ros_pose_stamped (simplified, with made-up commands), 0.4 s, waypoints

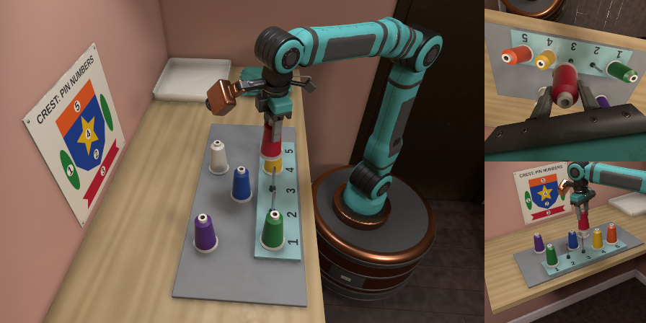R 607 140 237, 0 -1 -100, 0 100 -1, 46. Camera 900 783 787, -23 -69 -69, -95 31 0
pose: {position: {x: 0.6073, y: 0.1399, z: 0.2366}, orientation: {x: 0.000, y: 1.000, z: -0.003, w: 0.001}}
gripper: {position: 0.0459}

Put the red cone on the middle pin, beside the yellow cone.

pose: {position: {x: 0.6027, y: 0.1646, z: 0.2233}, orientation: {x: 0.000, y: 1.000, z: 0.000, w: 0.000}}
gripper: {position: 0.0400}
